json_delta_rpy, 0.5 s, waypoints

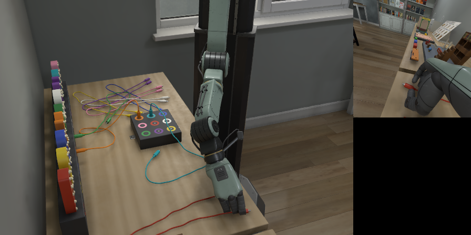R 577 170 22, -12 32 -94, 93 36 0, 10, tips 22 36 129, 23 77 131, 8 52 90, -13 48 79. Base. Camera 1377 190 840, -81 -22 -53, -26 97 -1

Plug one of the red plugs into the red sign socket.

{"arm": {"position": {"x": 5.6, "y": 7.4, "z": -22.5}, "rotation": {"roll": 0.0, "pitch": -0.1, "yaw": 0.0}, "thumb": {"thumb_x": 0.1, "thumb_y": 0.1, "thumb_z": 0.0}, "index": {"index_x": -0.5, "index_y": -0.3, "index_z": -0.1}, "middle": {"middle_x": 0.0, "middle_y": 0.2, "middle_z": -0.6}, "ring": {"ring_x": 0.0, "ring_y": 0.0, "ring_z": 0.1}}}
